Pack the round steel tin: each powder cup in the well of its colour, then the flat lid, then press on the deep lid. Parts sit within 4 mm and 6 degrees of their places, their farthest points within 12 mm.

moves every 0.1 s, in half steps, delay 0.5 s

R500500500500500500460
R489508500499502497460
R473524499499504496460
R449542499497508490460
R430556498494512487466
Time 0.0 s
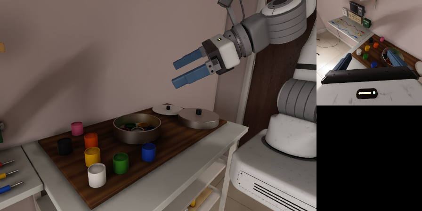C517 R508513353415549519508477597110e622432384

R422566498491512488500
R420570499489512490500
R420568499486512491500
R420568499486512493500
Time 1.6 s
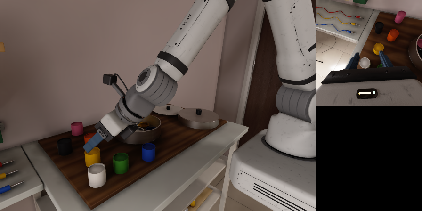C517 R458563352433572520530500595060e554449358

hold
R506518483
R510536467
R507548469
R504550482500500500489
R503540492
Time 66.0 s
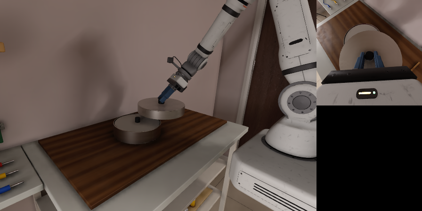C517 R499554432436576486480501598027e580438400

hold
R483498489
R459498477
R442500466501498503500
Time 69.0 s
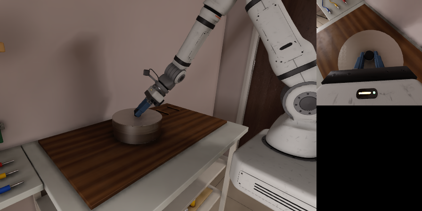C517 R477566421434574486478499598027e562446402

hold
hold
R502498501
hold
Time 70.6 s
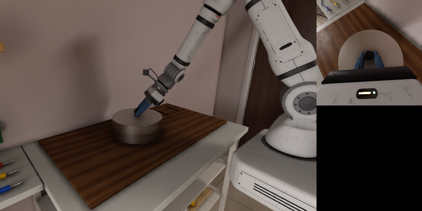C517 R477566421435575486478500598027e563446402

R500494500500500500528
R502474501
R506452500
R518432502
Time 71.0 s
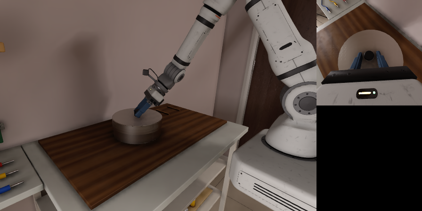C517 R477566421435575486478499598042e563446402

R536424507
R559434513
R575454516
R567470515
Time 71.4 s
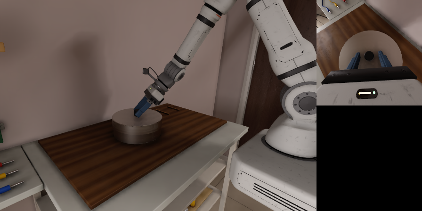C517 R477562421435575486478500598064e566444400

R547482511
R522492504
R506498500
hold
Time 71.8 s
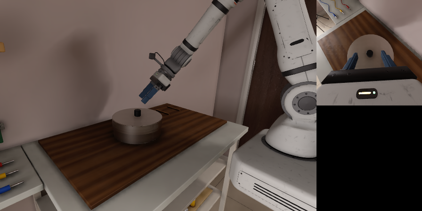C517 R487547423435575486478499598070e582436394

hold
hold
hold
hold
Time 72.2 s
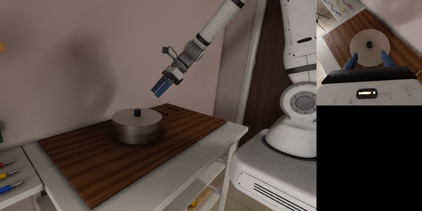C517 R496544425435575486478499598070e587435392

hold
hold
hold
hold
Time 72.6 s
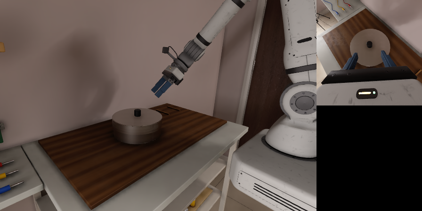C517 R496544425435575486478499598070e587435392

hold
hold
hold
hold
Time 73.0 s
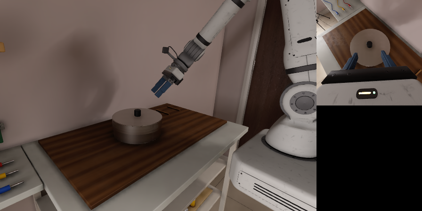C517 R496544425435575486478499598070e587435392

done
